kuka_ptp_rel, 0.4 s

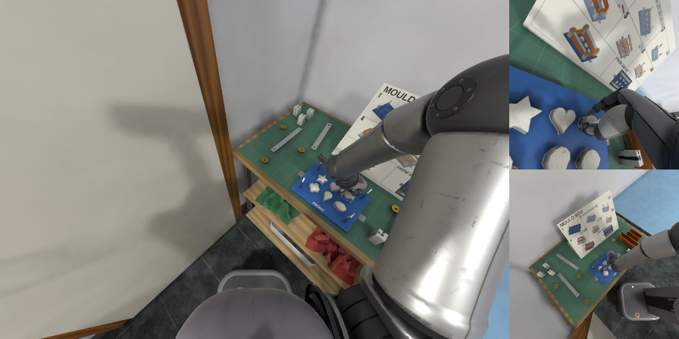R joints 141 13 -6 121 -87 -44 145, 409 -327 815, -5 -5 -100, 17 -98 4, 8, tips 13 24 105, 13 53 105, 6 38 53, -8 36 47. Torso joints 686. Base. Head 0 54. Camera 123 -1 1349, 58 0 -81, 0 -100 0

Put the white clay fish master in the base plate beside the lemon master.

PTP_REL {A1 -0.86, A2 -0.17, A3 0.04, A4 -0.32, A5 -0.40, A6 0.28, A7 0.73}
GRIP(0.0)
